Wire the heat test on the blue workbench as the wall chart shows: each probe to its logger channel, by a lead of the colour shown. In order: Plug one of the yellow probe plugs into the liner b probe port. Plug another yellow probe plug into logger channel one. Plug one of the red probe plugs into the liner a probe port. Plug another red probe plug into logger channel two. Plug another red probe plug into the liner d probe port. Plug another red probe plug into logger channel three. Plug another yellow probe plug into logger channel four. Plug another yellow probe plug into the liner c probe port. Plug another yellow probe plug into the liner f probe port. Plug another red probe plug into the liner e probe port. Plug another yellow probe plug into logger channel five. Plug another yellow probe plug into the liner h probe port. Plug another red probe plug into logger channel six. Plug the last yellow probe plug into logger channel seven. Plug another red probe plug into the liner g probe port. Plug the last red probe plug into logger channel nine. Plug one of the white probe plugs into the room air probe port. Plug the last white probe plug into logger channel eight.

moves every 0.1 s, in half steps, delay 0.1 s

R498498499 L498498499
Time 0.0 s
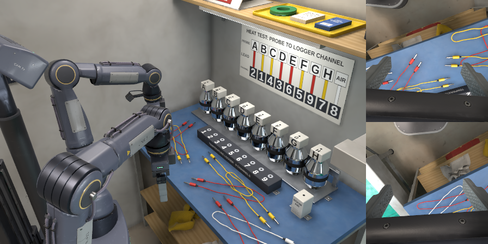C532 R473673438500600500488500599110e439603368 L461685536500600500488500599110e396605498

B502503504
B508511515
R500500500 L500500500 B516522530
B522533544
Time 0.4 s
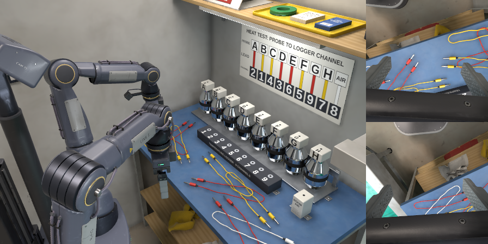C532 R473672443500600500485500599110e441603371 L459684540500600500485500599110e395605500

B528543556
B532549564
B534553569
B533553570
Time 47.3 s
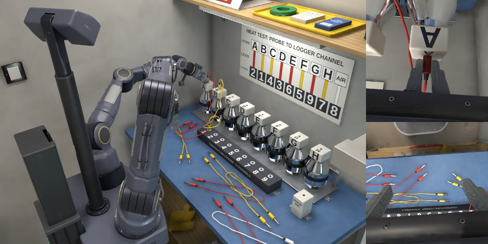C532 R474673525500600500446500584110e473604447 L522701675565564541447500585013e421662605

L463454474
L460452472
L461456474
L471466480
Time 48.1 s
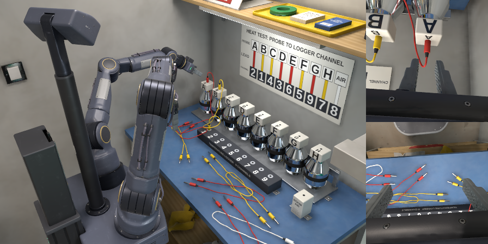C532 R473672525500600500446500584110e473603447 L511688668565564541447500585025e407648602

hold
L499498496
L496510493502504508500
L485542484505510524500
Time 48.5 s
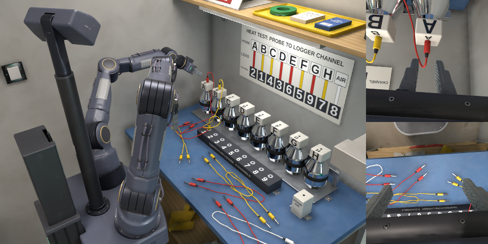C532 R473672525500600500446500584110e473603447 L511688668565564541447499585025e406648602

L468586472508520546500e514510504
L446622460512530567500e518516505
L419642454512540586500e525520505
L389642450510550601500e530518503
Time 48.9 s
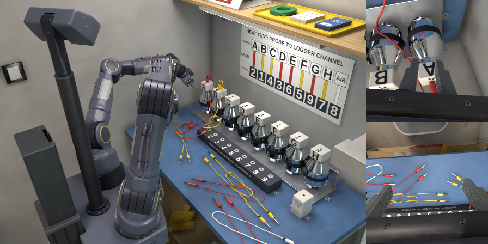C532 R473673525500600500446500584110e473603447 L502709662543583537467476592025e409650603

L366628451506556609500e534516502
L353600457503556612500e534518500
L357568464499550607500e535518500
L372536470496544597500e533516498
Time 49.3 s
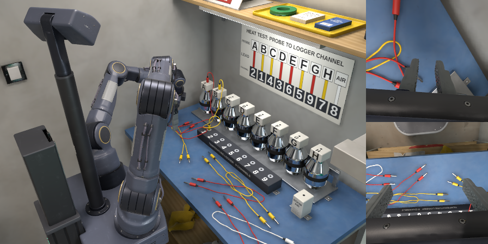C532 R473672525500600500446500584110e473603447 L475734653485593534528471591025e414653603

L395512478493534581500e529514498
L426498485495524560500e523512499
L457494490497514537500e515508500
L481494493499504517500
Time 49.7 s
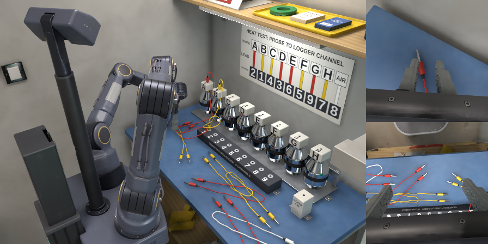C532 R473672525500600500446500584110e473603447 L455737649449576539558497581025e419656603

L495496497499500504500
hold
L499498498
hold
L499506498500494500500
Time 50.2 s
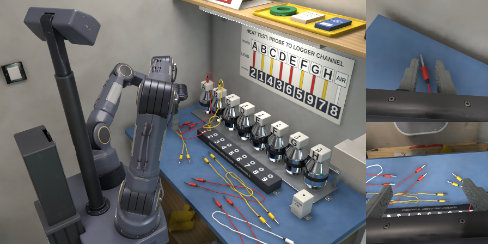C532 R473672525500600500446500584110e473603447 L454736649446575539559500581025e420656603

L499518498500486500500
L499532496500476500500
L501542496502468499500
L501546498502466499500
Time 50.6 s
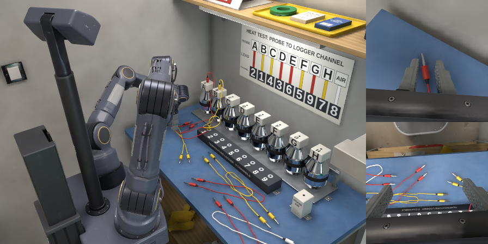C532 R473672525500600500446500584110e473603447 L454740649442575533550500586025e423660604

L499544498501470502500
L499538498500480500500
L501530498500490500500
L499520498
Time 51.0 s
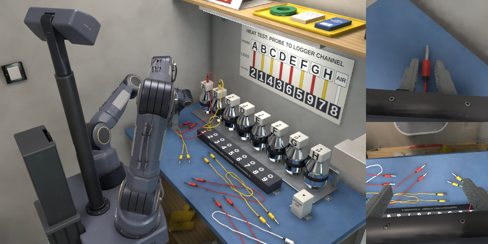C532 R473672525500600500446500584110e473603447 L454750649436574520531500595025e429671604

L499514496
hold
L499500498
hold
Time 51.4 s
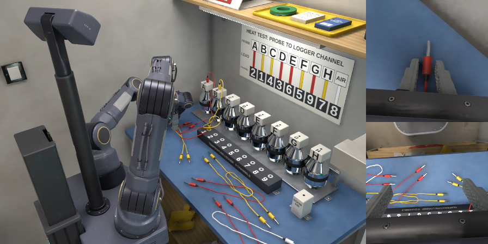C532 R473672525500600500446500584110e473603447 L454754649436574519529500596025e431674604

L499498498500500500475
hold
hold
hold
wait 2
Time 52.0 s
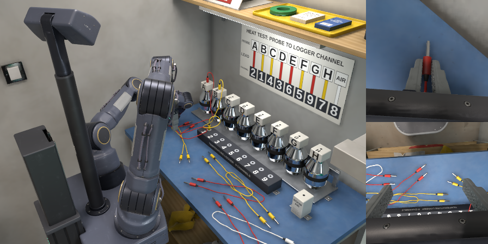C532 R473672525500600500446500584110e473603447 L454754649436574519529500596013e431674604

hold
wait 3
L499486498501498496500e487496504
L499470498498496492500
L499448496495492485500
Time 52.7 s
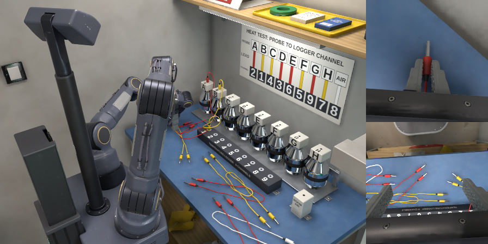C532 R473672525500600500446500584110e473603447 L454752649437575519528500596013e430674604

L504432493494488479500
L519420482494484473500
L539420465492482467500
L558422451495478462500
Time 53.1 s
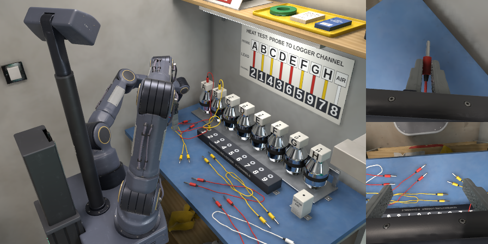C532 R473672525500600500446500584110e473603447 L457738647450586510519500598013e423664605

L572424440495476457500e469456493
L580424434495476456500e468460491
L582424433497476455500e469458488
L581424431501476454500e469456487
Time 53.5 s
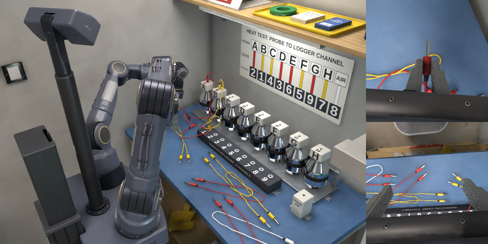C532 R473672525500600500446500584110e473603447 L473722634478597501502500600013e416653603

L583424431502476453500
L583422431504476453500
L581426436505476455500
L584440439507476456500
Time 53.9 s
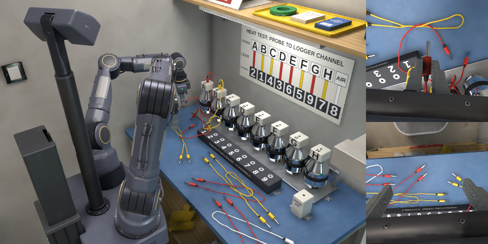C532 R473672525500600500446500584110e473603447 L490706620511599503484499599013e409643599

L587456442509476455500e491474484
L588490454514476456500e503488491
L594522465516474455500
L596546471516476455500
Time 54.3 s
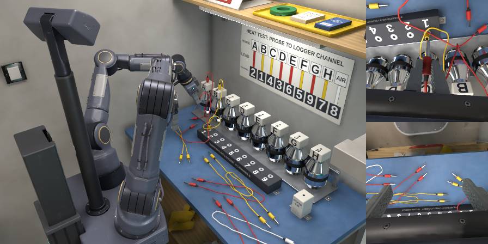C532 R473672525500600500446500584110e473603447 L509700610540590516466499594013e407636595

L589554475519478459500
L571562478517482466500e562508491
L550566480515486473500e558522499
L523572487511490480500e543534510
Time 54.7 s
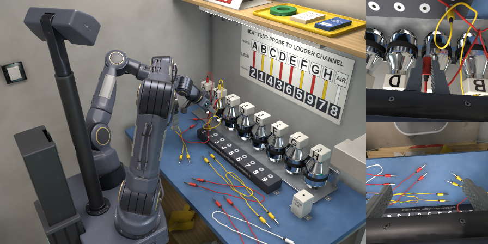C532 R474672525500600500446500584110e473603447 L526712605558574532452500588013e419637593

L504572493509494487500e529544518
L496564495506496492500
L497552497503496495500
L498532499501498498500
